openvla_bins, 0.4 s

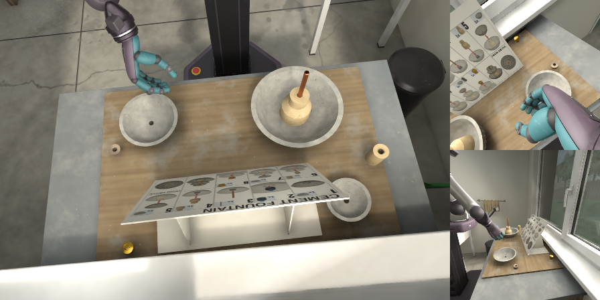R -141 -172 806, 82 30 48, -49 80 34, 25, tips 15 27 124, 21 67 126, 4 67 125, -12 67 122, -28 69 109. Base. Camera 871, -6 -34 -94

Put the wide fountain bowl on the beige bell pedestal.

82 126 139 155 160 168 67 128 128 128 128 128 128 128 128 128 128 128 128 128 128 128 128 128 128
